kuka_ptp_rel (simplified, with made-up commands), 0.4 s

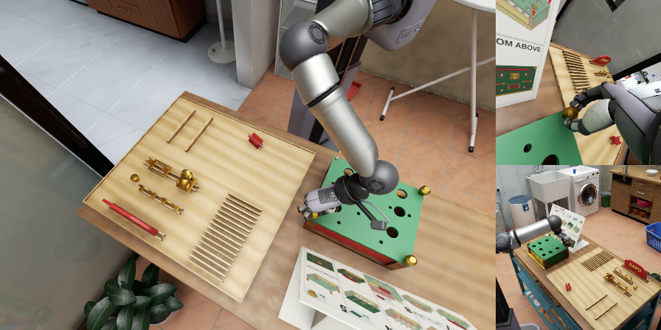R joints 135 74 17 95 72 86 -43, 375 -495 120, 1 1 -100, -46 -89 -1, 20, tips 12 20 104, 20 53 105, 5 53 105, -8 34 55. Torso joints 823. Base. Camera 466 -729 748, -43 23 -88, 51 86 -3

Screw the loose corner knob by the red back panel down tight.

PTP_REL {A1 -15.86, A2 -8.55, A3 8.22, A4 -24.52, A5 28.75, A6 7.68, A7 19.90}
GRIP(4.4)
SET_thumb({thumb_x 1.3, thumb_y 1.6, thumb_z 0.6})
SET_index({index_x -0.6, index_y -2.2, index_z 0.4})
SET_ring({ring_x 0.0, ring_y 0.0, ring_z -1.4})
